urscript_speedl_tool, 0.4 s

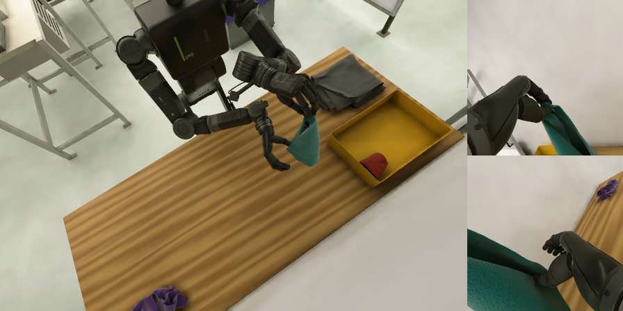R 104 727 304, 83 11 -54, -54 0 -84, 56, tips 15 11 125, 21 82 125, 4 83 125, -12 83 122, -27 84 109. L 133 523 345, 60 64 -48, -50 77 40, 0, tips 11 -37 125, 21 -51 126, 5 -53 126, -13 -47 122, -28 -49 110. Base. Camera 1786, -12 91 40, 99 14 0

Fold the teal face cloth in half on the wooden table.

speedl(in_tool([0.000, 0.000, 0.000, 0.00, 0.00, 0.00]), a=5) # right
rq_move(106) # right
set_thumb([0.000, 0.000, 0.000]) # right
set_index([0.000, 0.000, 0.000]) # right
set_middle([0.000, 0.000, 0.000]) # right
set_ring([0.000, 0.000, 0.000]) # right
set_little([0.000, 0.000, 0.000]) # right
speedl(in_tool([0.000, 0.000, 0.000, 0.00, 0.00, 0.00]), a=5) # left
rq_move(255) # left
set_thumb([0.000, 0.000, 0.000]) # left
set_index([0.000, 0.000, 0.000]) # left
set_middle([0.000, 0.000, 0.000]) # left
set_ring([0.000, 0.000, 0.000]) # left
set_little([0.000, 0.000, 0.000]) # left
set_base([0.000, 0.000, 0.000])
